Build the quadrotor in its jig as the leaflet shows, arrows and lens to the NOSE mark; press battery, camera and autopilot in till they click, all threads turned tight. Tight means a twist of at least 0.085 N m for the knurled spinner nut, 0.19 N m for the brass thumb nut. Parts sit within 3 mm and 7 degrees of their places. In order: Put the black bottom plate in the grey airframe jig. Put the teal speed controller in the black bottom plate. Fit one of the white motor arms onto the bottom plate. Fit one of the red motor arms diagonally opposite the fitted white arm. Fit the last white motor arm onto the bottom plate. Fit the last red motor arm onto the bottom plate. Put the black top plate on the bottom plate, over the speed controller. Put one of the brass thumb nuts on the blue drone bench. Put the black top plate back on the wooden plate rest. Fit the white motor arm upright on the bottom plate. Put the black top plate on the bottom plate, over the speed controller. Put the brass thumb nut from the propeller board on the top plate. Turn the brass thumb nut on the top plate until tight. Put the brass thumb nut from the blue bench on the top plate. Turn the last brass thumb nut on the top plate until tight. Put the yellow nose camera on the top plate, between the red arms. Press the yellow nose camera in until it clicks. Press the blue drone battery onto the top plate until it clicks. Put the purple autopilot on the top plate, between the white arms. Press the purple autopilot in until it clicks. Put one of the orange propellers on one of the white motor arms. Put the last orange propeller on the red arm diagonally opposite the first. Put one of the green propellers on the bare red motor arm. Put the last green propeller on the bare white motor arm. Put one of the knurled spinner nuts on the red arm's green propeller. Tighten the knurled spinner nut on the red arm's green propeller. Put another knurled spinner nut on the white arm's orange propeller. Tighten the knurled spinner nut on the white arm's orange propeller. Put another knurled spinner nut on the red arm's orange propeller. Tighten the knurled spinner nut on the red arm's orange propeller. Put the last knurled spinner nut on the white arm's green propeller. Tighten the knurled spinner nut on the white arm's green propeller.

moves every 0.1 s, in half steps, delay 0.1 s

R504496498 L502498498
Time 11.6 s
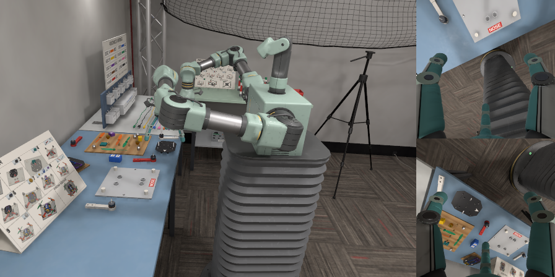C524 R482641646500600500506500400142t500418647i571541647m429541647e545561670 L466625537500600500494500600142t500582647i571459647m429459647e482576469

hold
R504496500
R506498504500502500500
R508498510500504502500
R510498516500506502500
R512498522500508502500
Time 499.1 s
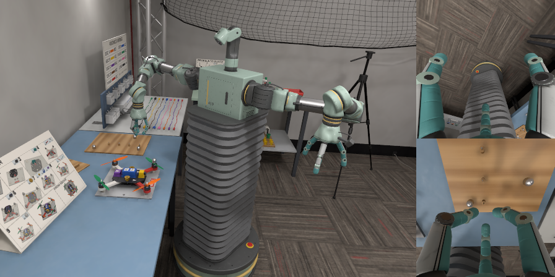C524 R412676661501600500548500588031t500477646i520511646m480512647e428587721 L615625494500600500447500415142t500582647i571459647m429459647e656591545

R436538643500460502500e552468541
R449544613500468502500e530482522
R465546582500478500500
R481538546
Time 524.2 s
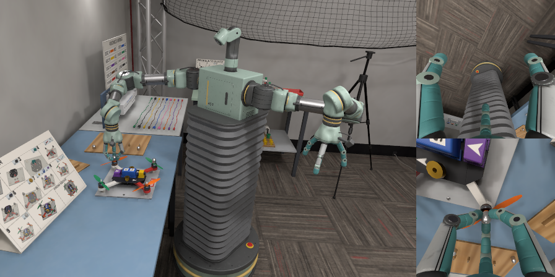C524 R397681585501600500412501548014t500485647i513507647m488508646e400601653 L615625494500600500447500415142t500582647i571459647m429459647e656591546

R502498504500668500500
R502498504500668500500
R500498502500668500500i483493490m514489491
R500498502500668500500
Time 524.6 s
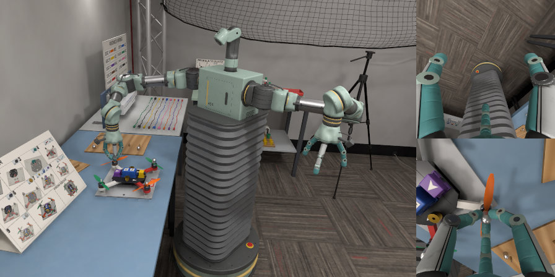C524 R397681585500600500483500599014t500485647i513507647m487508646e401605654 L615625494500600500447500415142t500582647i571459647m429459647e656591546

R500498502500652500500
R502498502500626500500
R502498502500598500500
R502496502500582500500
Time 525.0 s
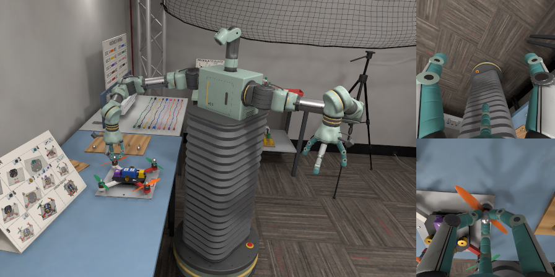C524 R397681585500600500558500581014t500485647i513507646m487507646e401609655 L615625494500600500447500415142t500582647i571459647m429459647e656591546

R502496502500574500500t500509496i488495494m510493495
R502496502500572500500
R502498502500572500500m510493494
R502498502500572500500
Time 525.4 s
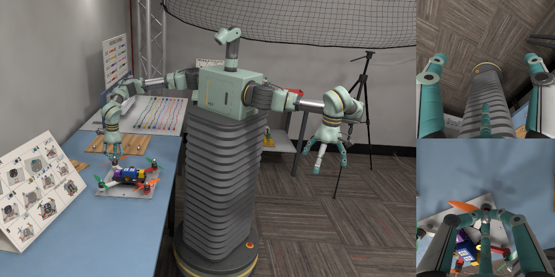C524 R397681585500600500583500556014t500485647i513507647m487508647e401611655 L614625494500600500447500415142t500582647i571459647m429459647e656591546

R500498502500572500500
R500498502500570500500
R500498502500570500500m510492494
R500496502500570500500
